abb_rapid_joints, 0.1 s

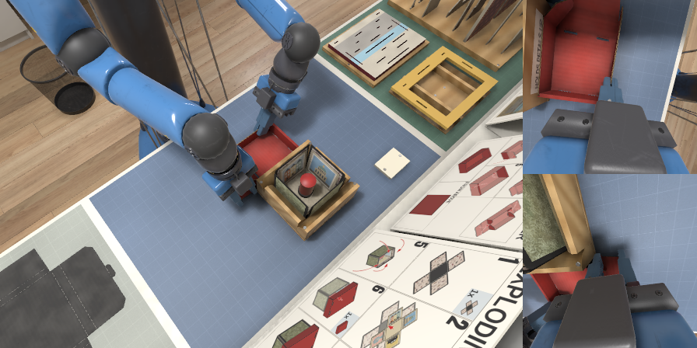R joints -10 7 90 6 -87 10, 515 -115 24, 17 14 -97, 1 -99 -14, 30. L joints -14 -1 98 27 -90 -75, 414 27 27, -1 -47 -88, -100 2 1, 1. Torso joints 726. Base. Camera 759 -274 694, -34 29 -89, 67 75 -1
T_ROB_R: MoveAbsJ [-9.9,7.4,90.5,6.1,-86.7,10.2], vmax, fine, tool0;
T_ROB_R: g_MoveTo 29.9;
T_ROB_L: MoveAbsJ [-13.9,-1.4,97.6,27.4,-89.7,-75.4], vmax, fine, tool0;
T_ROB_L: g_MoveTo 1.1;
Set_torso [725.5];
Set_base [0.0,0.0,0.0];

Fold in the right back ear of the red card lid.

T_ROB_R: MoveAbsJ [-12.0,4.7,93.7,5.7,-87.0,12.4], vmax, fine, tool0;
T_ROB_L: MoveAbsJ [-13.8,-1.0,96.8,27.4,-89.1,-75.7], vmax, fine, tool0;
T_ROB_L: g_MoveTo 0.3;
Set_base [0.1,0.0,0.0];
